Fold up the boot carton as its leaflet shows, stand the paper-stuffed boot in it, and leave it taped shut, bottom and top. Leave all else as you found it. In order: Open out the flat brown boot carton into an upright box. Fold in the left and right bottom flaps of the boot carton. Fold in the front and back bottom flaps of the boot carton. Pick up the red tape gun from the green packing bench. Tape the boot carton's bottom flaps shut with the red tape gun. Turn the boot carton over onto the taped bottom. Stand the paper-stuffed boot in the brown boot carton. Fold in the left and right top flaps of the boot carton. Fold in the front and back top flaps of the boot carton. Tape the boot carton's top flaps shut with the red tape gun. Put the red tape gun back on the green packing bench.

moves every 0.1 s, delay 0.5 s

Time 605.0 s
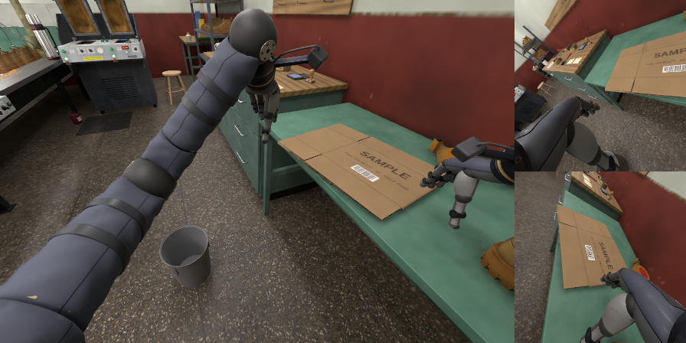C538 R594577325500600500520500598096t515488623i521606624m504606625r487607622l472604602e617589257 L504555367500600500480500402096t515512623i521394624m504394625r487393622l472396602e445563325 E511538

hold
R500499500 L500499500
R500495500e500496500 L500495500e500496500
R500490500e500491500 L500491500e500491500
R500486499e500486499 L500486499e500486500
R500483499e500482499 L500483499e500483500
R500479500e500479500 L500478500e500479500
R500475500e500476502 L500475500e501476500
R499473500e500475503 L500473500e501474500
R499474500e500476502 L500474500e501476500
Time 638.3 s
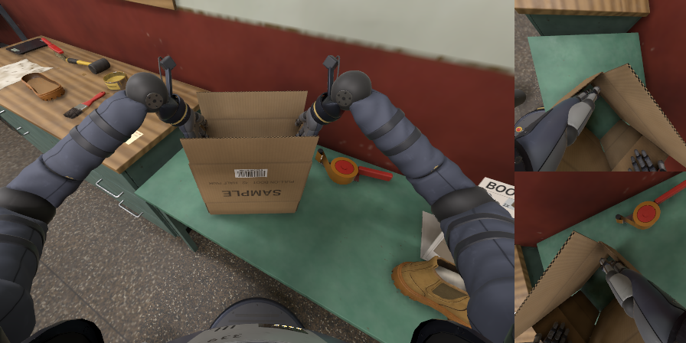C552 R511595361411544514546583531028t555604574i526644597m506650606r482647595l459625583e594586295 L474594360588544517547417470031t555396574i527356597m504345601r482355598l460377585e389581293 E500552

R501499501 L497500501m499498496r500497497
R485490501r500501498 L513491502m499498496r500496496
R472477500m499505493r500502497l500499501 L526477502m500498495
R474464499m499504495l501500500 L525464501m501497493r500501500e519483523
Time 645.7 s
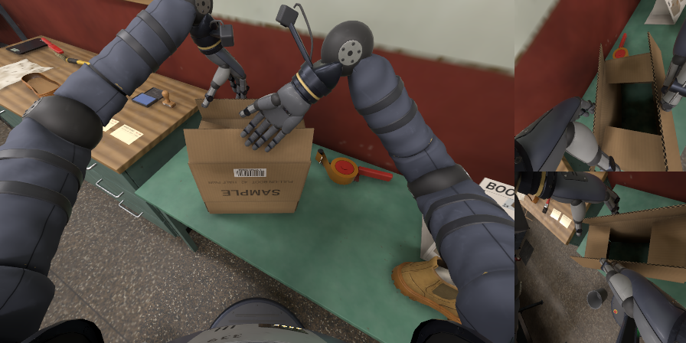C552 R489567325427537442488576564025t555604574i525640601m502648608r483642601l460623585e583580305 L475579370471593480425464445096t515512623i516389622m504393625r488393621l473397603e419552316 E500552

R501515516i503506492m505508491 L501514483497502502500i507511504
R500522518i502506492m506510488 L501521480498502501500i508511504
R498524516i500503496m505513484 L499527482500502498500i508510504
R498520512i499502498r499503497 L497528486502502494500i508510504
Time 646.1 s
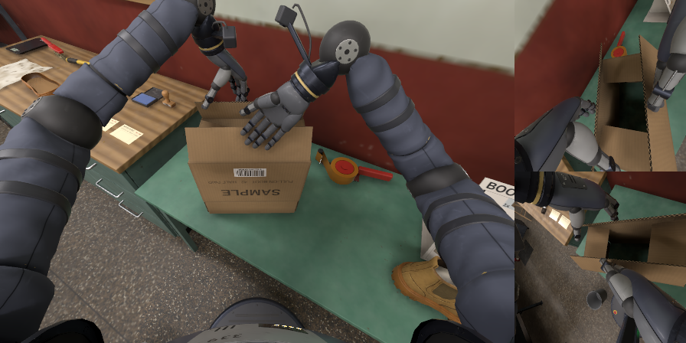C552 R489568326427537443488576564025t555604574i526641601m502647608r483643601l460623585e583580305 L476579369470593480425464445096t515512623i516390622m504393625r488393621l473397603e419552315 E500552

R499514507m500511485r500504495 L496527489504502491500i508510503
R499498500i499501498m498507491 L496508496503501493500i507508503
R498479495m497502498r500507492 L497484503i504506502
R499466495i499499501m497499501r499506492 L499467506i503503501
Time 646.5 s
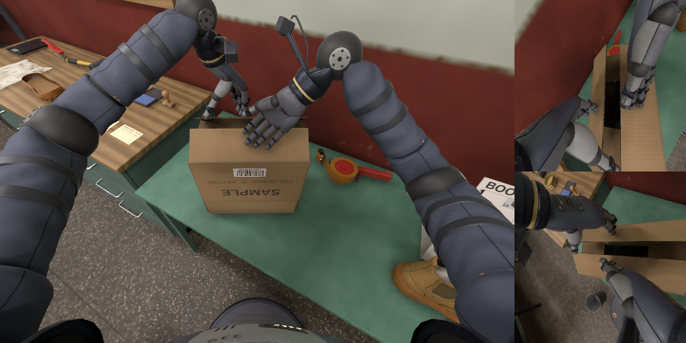C552 R489573331427538443489575565027t555604574i528644597m506646610r483642602l460623585e582582305 L476584363469593480425463445096t515512623i518393623m504393625r488393621l473397603e415556315 E500552

R500461498m497498503r500501498 L501462502i501502500
R500459502i500499502m498498502r500499500 L501461497i500499500
R499460505i500499501r500499502 L500461493i499497499e504476504
R499472505m500498502 L499472494i495492498
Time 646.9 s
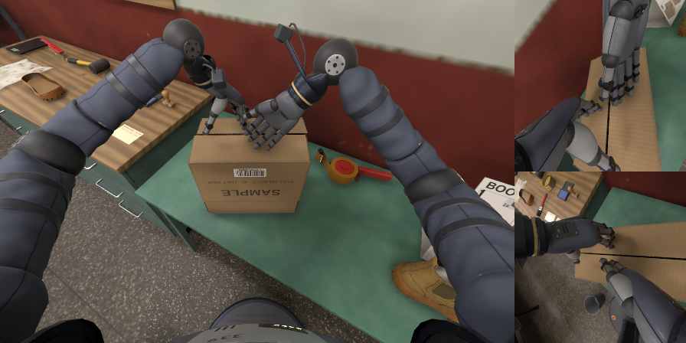C552 R489575333427539444489575565033t555604574i527645595m507658597r483643600l460623585e583583304 L475589360480597486421475443096t515512623i526399626m504393625r488393621l473397603e407565310 E500552

R500487502 L499488498i495493497
Rm501499501 L501498500
Li498495498
hold
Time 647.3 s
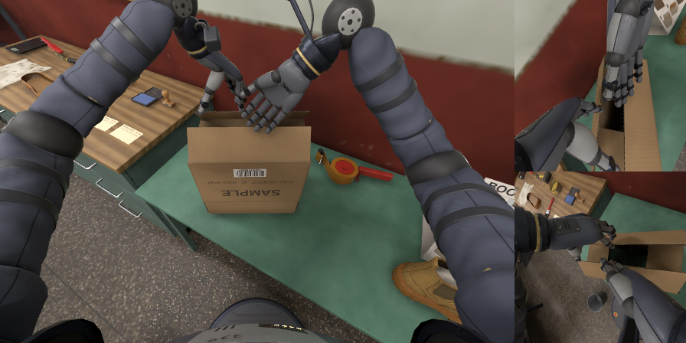C552 R489558332427538443489575565031t555604574i527644596m504655600r483645597l460623585e580574308 L475573360479597485421474444096t515512623i527403627m504393625r488393621l473397603e409556312 E500552

hold
Rt501500500 Li500496499
Rt518487505i499498502m500499501
Rt530457520i497493506m500493504r501497502l501500500
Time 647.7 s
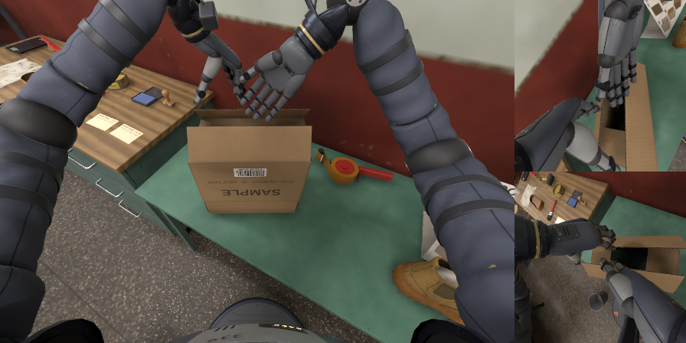C552 R489553333427538443488575565030t555604574i527643597m504653602r482645597l460623585e578569310 L475568359479597485421474444096t515512623i522399626m504393625r488393621l473397603e410551312 E500552

Rt518423535i495489509m500486506r503495503l504501500
Rt479401536i496489507m500482504r504490505l507502499
Rt437403516m500489501r504490504l508502499
Rt442435498
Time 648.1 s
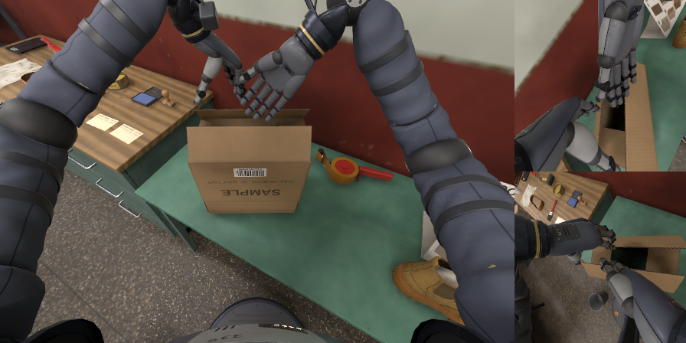C552 R489553333427538443488575565030t557603575i527643597m504653602r482645598l460623585e578569310 L475568359479597485421474444096t515512623i521396625m504393625r488393621l473397603e410551313 E500552

Rt463467489m500497499r501497501
Rt486487492m500497500
Rt494495495r500499500
Rt496498497l501500500
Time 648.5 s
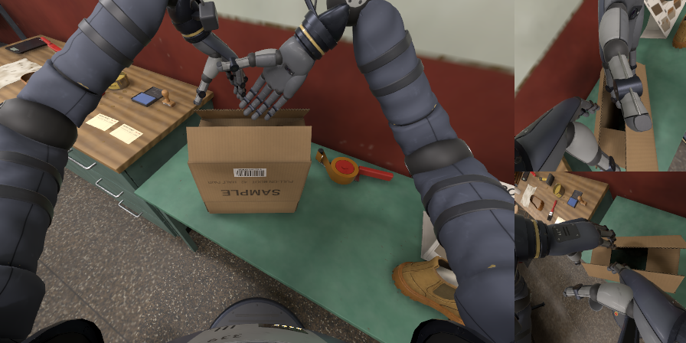C552 R489553333427538443488575565096t568513616i522631606m504635609r486636603l465624584e578569310 L475568359479597485421474444096t515512623i521394624m504393625r488393621l473397603e410551312 E500552

R506499501501500499500t498504504i500495505m499494505r500494505l501497504
R526496503503501497500t499505504r500495505
R546493506506502495500m500494505e535485489
R555493508507503493500t500503502i499500500m500499500r500497502l501497503e542480485
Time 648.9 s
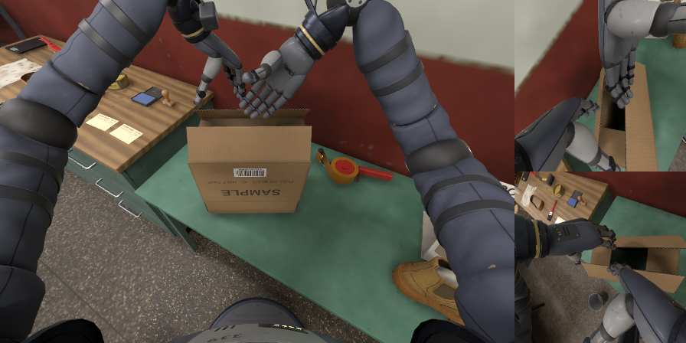C552 R489553333427538443488575565096t517464608i521630607m505631608r488631604l469625584e578569310 L475568359479597485421474444096t515512623i521394624m504393625r488393621l473397603e410551312 E500552

R555497508507503492500t500505502i500497501m500499500e539482483
R550505510507503491500t500501501i500498502m500499501e535483482
R546512513507503490500t500501500i500498501m500499501e530488482
R543519515507503489500t500506504i500496502m500497501e524495483
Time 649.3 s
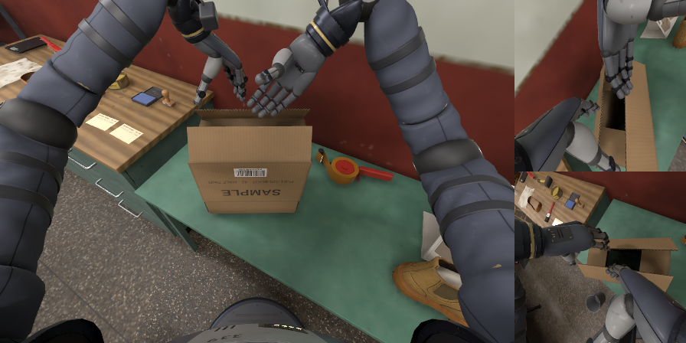C552 R497552334428542445491574567096t515467611i521625611m504626612r488626609l470622587e582568309 L475568359479597485421474444096t515512623i521394624m504393625r488393621l473397603e410551312 E500552

R542526516506503488500t500500501i500500501m500500501e521501483
R541530517506504488500t500501501i500499501m500499501
R539532517507504488500t500495496i500502499m500501500l500502498
R535534517507504488500t500498499l500500501
